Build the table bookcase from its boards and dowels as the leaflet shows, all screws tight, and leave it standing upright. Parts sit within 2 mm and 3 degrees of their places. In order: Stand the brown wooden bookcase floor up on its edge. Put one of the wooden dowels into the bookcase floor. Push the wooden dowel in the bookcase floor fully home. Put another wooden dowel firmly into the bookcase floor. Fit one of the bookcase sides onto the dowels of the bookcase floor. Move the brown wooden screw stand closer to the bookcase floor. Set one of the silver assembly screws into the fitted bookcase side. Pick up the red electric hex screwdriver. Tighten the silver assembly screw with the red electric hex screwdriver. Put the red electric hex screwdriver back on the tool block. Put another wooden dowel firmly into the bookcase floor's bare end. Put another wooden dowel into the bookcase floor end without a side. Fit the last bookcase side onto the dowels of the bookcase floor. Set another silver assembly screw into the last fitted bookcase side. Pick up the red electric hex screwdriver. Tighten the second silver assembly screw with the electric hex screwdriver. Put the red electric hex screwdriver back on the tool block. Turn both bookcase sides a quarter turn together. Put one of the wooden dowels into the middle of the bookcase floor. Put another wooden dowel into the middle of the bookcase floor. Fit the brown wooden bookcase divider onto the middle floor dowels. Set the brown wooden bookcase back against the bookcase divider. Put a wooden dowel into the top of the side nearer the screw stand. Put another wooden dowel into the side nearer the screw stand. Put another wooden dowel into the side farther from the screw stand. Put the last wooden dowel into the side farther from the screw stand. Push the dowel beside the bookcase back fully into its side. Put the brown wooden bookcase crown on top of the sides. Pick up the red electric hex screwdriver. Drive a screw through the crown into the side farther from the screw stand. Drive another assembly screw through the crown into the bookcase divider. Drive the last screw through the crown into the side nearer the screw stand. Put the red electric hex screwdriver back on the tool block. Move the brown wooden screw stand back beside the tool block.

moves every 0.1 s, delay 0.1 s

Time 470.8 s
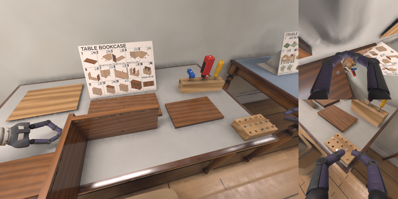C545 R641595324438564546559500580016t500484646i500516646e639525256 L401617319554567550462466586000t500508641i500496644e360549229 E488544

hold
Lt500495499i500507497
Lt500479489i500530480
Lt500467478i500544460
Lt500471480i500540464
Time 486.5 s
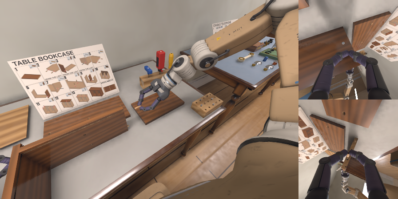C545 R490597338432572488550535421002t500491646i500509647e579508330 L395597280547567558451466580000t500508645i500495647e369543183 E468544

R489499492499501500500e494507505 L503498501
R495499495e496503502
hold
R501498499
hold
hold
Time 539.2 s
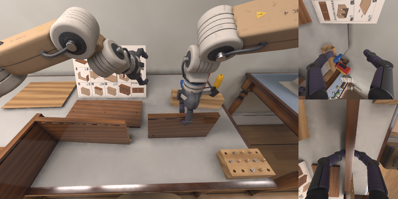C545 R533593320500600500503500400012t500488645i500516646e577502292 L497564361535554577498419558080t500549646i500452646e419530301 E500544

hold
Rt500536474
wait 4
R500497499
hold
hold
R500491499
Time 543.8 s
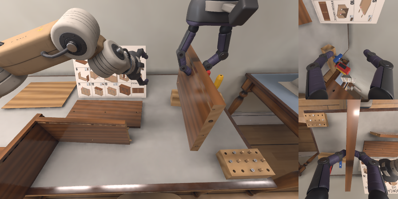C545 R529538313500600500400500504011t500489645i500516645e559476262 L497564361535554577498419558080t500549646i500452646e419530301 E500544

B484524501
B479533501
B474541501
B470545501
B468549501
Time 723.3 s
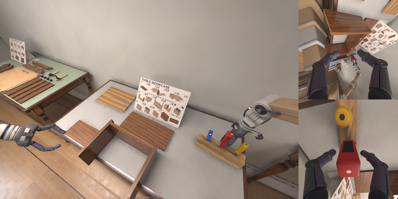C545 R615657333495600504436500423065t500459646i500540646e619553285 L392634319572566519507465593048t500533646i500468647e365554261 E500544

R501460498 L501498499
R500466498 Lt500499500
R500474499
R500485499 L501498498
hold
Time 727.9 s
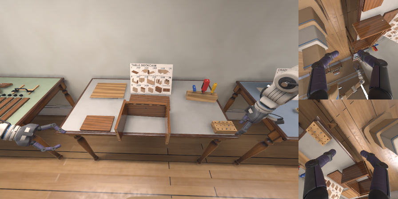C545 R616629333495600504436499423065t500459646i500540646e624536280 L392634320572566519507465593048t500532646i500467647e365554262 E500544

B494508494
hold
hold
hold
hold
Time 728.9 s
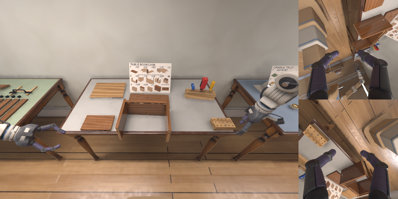C545 R615629333495600503436499423065t500459646i500540646e625536281 L392634319572566519507465593048t500532646i500467647e365554261 E500544

hold
L501499498
R500503498e499509502 L501503498e502505503
R500510499e499521501 L501510499e502513503
R501518499e499529501 L501517499e502520503
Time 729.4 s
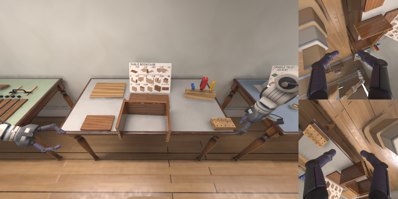C545 R615630333495600504436499423065t500459646i500540646e625538281 L392635319572566519507465593048t500532646i500467647e366554261 E500544

R501524498e499532501 L500523499e502524504
R500526498e499533502 L500526499e503525505
R500523498e498530502 L501523499e502524503
R500520498e498527502 L501520498e501523502
R501520499e498527502 L500519498e501522502
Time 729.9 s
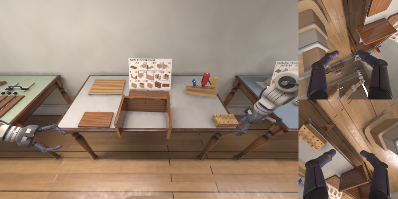C545 R615631332495600503436499423065t500459646i500540646e625543280 L392636319572566519507465593048t500532646i500467647e366555262 E500544

R501520498e498527502 L500519498e501522503
R500518499e498525502 L501518499e501521502
R500520498e498528502 L501520499e501522503
R500519499e498528502 L501518499e501521502
R500513499e499524502 L501512499e500518500
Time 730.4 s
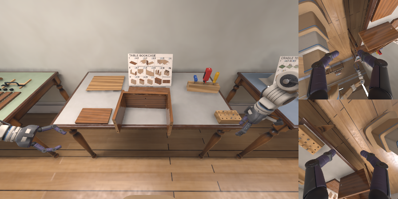C545 R615631332495600503436499423065t500459646i500540646e626546279 L392636319572566519507465594048t500532646i500467647e366555261 E500544

R500506499e498516502
R500500498
hold
hold
hold
B500500499
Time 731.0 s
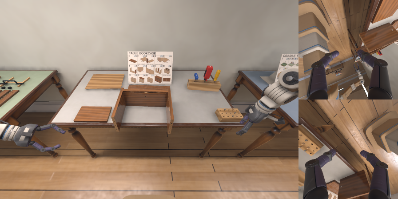C545 R615629332495600503436499423065t500459646i500540646e626546279 L392634319572566519507465593048t500532646i500467647e365554261 E500544

B501502491
B504505479
B505507472
B504506477
L500499498
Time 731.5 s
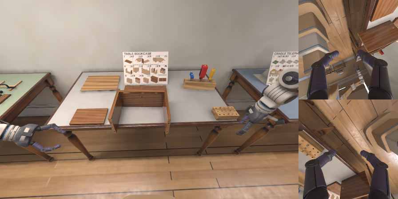C545 R615629332495600503436499423065t500459646i500540646e626546279 L392634319572566519507465593048t500532646i500467647e365554262 E500544

hold
hold
hold
hold
hold
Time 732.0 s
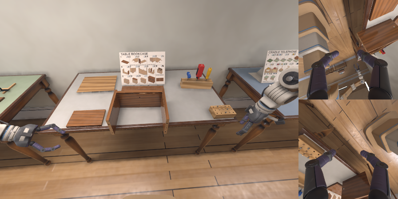C545 R615629332495600503436499423065t500459646i500540646e626546279 L392634319572566519507465593048t500532646i500467647e365554261 E500544

R500503499e498508502 L501503499e501505502
R500510498e498519502 L501510498e501513502
R500518498e498526502 L501517498e501520503
R500520499e498525502 L500520499e502522503
R500518499e498521502 L500518499e501521503
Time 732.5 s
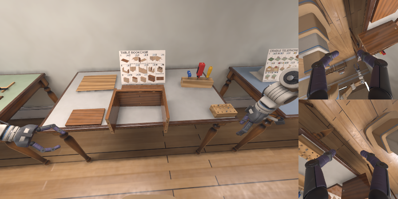C545 R615629332495600503436499423065t500459646i500540646e625550279 L392634318572566519507465594048t500532646i500467647e365555261 E500544

R500512498e499514502 L501511499e501515502
hold
hold
hold
hold
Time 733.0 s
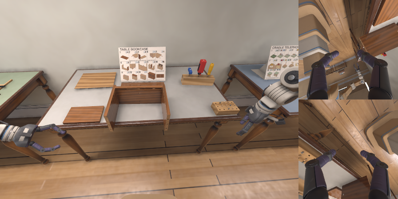C545 R615629332495600503436499423065t500459646i500540646e626548279 L392634318572566519507465593048t500532646i500467647e365554260 E500544

hold
R495499499501496498500t500505500i500495500 L504499500502502502500
R489499500502492497500e498495503 L507498501504503505500
R483499500503488495500t500505500i500495500e497490506 L510497503506505508500
R477499501504485493500t500504500i500495500e495490506 L513497504507506510500
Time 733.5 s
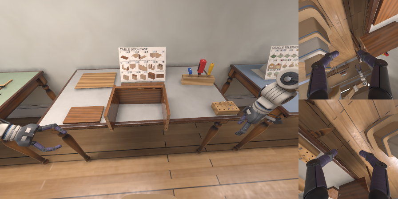C545 R611629332499600506445504416056t500464646i500536646e625546279 L395634319569570519514461591048t500532646i500467647e364553259 E500544

R475499501504484493500t500504500i500493499e493491508 L515496504508507510500
R474500501503483493500t500518496i500474493e489488512 L515496504508507511500
R476500500503483493500t500506499i500490498e488488513 L515497504508507511500
R475499500504483492500t500497501i500505502e487491513 L515497505508507511500
R475499499504483492500e487495512 L515497504508507511500
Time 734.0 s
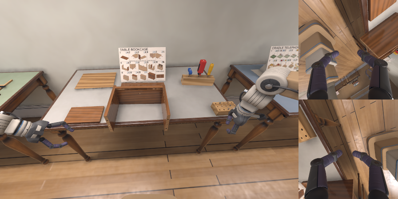C545 R598629333510599514475516405032t500473645i500522644e621541285 L402633322557580522534454582048t500532646i500467647e363550256 E500544

R475499500504483493500e484493514 L515496504508507510500e501498501
R476500501504483493500e482493515 L515497504508507510500
R476500500503483493500 L516498504508507511500
R475499501504483493500 L516497504508507511500
R475499500504483492500 L516497504508507511500
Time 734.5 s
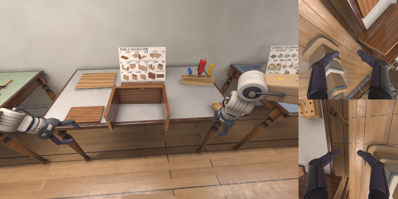C545 R585629335517595525508524403047t500468646i500532647e612538291 L410633325543586527553451569048t500532646i500467647e363550257 E500544

R475500500504483492500 L515497504508507511500
R476500500504483493500e475494515 L515497504508507510500
R476500500504483493500e474492513 L516497503508507510500
R477499500503483493500 L516497503508506511500
R476499500503483492500 L516498504509507511500
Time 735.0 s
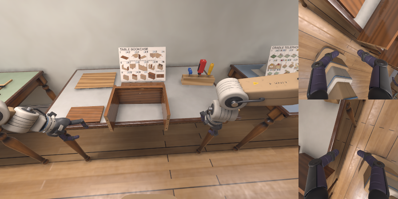C545 R571629336520590538542527413047t500468646i500532647e600536298 L417632328530589535571454554048t500532646i500467647e365550262 E500544

R477500500504484493500 L515498504508507511500
R476500500504483493500 L516498504508507511500
R477500501504483493500 L516497504508507511500
R476499501504483492500 L516497504508507511500
R476499500504483492500 L516497504508507511500
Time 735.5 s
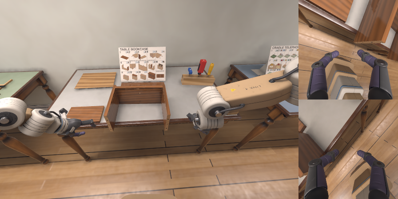C545 R558630337519585550570524433048t500468646i500532647e586538302 L425631331518587546585463537048t500532646i500467647e370552269 E500544

R477500500504483493500 L515498503508507510500
R477500500504483493500 L516498503508507510500e513503517
R477499500504483493500 L516498504508507511500e515503519
R477499500504483493500 L515497504508507511500e516504518
R477500500504483493500 L515498503508507511500e517504518
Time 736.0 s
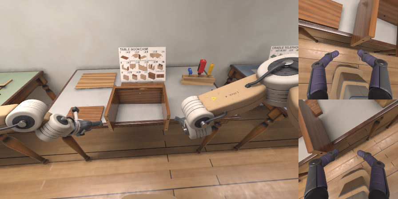C545 R545630338513578561590516460048t500468646i500532647e575539304 L432631334508582556595477521048t500532646i500467647e376554278 E500544

R477500500504483493500 L515498503508507511500e518506517
R477499501504483493500 L516498504508506511500e519508518
R478499501504484493500 L515498504508506510500e519506516
R478500500504484493500 L515498504508507510500e519507513
R479500501504485493500e492505499 L513500505508506510500e517507513
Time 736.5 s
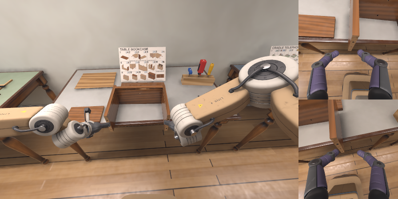C545 R532630339503573569599505490048t500468646i500532647e565541304 L439630337501574567600494506048t500532646i500467647e386557286 E500544

R486505505502489495500e498507500 L509506509505504507500e512506507
R491511511502493498500 L505511513e505504503
R496512512501496500500e508510500 L502511512501501501500e503501501
R500509510e512512499 L501507508
R502504505e509508499 L502502504
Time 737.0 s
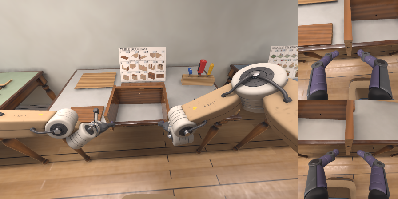C545 R527635345499571570600500502048t500468646i500532647e566546304 L442636343498571571600500502048t500532646i500467647e390559288 E500544

Re504503499 L501499500
R501498499
hold
L501499499
hold
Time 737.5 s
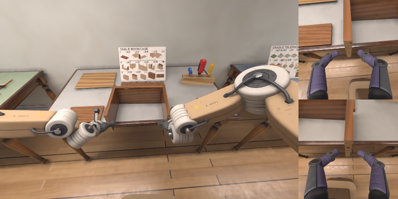C545 R527635345498571570600500502048t500468646i500532647e568546304 L442636343499571571600500502048t500532646i500467647e389559288 E500544

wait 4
R501499498
hold
hold
R501499499
hold
R501500500 L501499500
R500505506 L501505506500499500500
R500511512501500499500e501511499 L501511512
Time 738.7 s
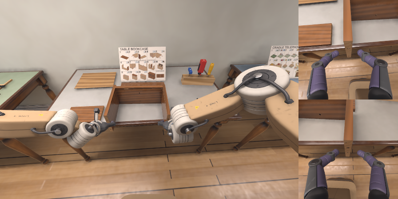C545 R527637347498571570600500502048t500468646i500532647e567547304 L442637345498571571600500502048t500532646i500467647e390559289 E500544

R500514515e504517498 L501514515
R501515515500500500500e504515498 L501514515
R501513513e503513498 L500513512
R501510510e503514497 L501509510
R501507507 L500507507
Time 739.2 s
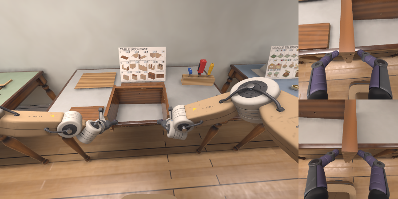C545 R527645354499571570600499502048t500468646i500532647e569555303 L442645352498571570600500503048t500532646i500467647e394562290 E500544

R501504504 L500504504
L501502502
R500499500 L501499500
hold
R501499499
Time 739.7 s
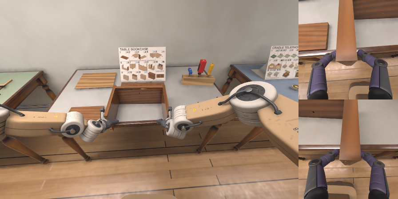C545 R527647356499571571600500502048t500468646i500532647e569556302 L441647354498571571600500503048t500532646i500467647e395562291 E500544

Rt500505500i500495500 Lt500495500i500506500
hold
Rt500505500i500495500 Lt500495500i500506500
Rt500505500i500494500 Lt500494500i500506500
Rt500505500i500495500 Lt500495500i500506500
Rt500505500i500494500 Lt500494500i500506500
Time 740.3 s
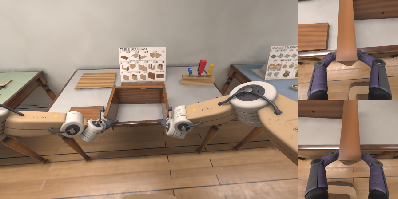C545 R527647356499571571600500502034t500475646i500525647e569556302 L441647354498571571600500503033t500525646i500475647e395562291 E500544

Rt500505500i500494500 Lt500494500i500506500
Rt500505500i500494500 Lt500495500i500506500
Rt500505500i500494500 Lt500494500i500506500
Rt500505500i500494500 Lt500495500i500506500
Rt500505500i500494500 Lt500497500i500506500
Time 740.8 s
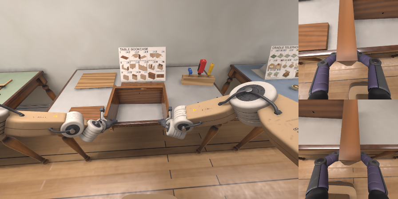C545 R527647356499571571600500502018t500482646i500517647e569556302 L441647354498571571600500503016t500517646i500484647e395562291 E500544

Rt500499500i500494500 Lt500498499i500502499
Rt500508497i500488495 Lt500483492i500524488
Rt500524488i500466480 Lt500469482i500542471
Rt500537477i500452461 Lt500460472i500552455
Rt500539473i500450456 Li500551456
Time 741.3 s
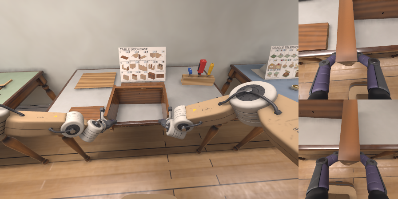C545 R527647356499571571600500502011t500485645i500512646e569556302 L442647354498571570600500503010t500514645i500487646e395562291 E500544

Rt500539473i500449455
Lt500462474
Rt500538474
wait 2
R502494497 L501495496
R504491495 L503491495
R506486494 L504486493
R507482493 L506483492
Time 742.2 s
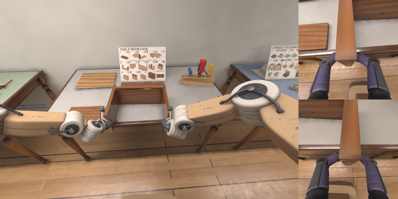C545 R528644354499571571600500502010t500486645i500512646e571554302 L443644352498571570600500502010t500514645i500487646e395561290 E500544

R509478492 L508480490500499500500
R511475492500499501500 L509476489
R512473492 L510475489499499500500
R512471492499499500500 L511473490
R512470493 L512473491499499501500
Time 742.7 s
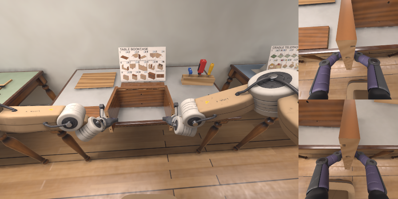C545 R532633351497572570600501504010t500486645i500512646e578546303 L447632347498572570600499504010t500514645i500487646e395560291 E500544

R513470495 L512472492
R514471496500499500500 L513473493499499501500e523487515
R514471497499499500500 L513473494499498501500e526477518
R514470499499499500500 L514472495e528463519
R514470500499499500500 L514472496499498500500e528455514
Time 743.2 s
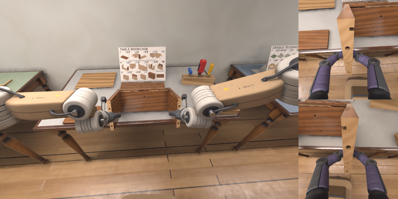C545 R539619350496573568600500506010t500486645i500512646e587535302 L454619345497573569600500505010t500513645i500487646e407550299 E500544

R514471503 L513472498499498500500e525455510
R513473506499499500500 L513474501499498501500e523463505
R510477513 L509478509e513472501
R505481520500499500500 L504481518499499500500e502477498
R500486524 L499486523e497483497
